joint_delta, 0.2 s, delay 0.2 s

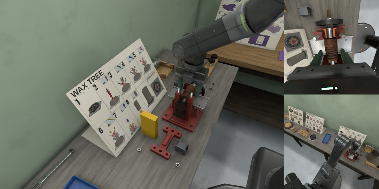R joints 15 33 96 1 51 -105, 470 -174 129, 0 1 -100, -100 0 0, 60. Torso joints 454. Camera 326 355 626, 42 -59 -69, -84 -54 -5

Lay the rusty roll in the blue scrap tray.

R497525513495458506470
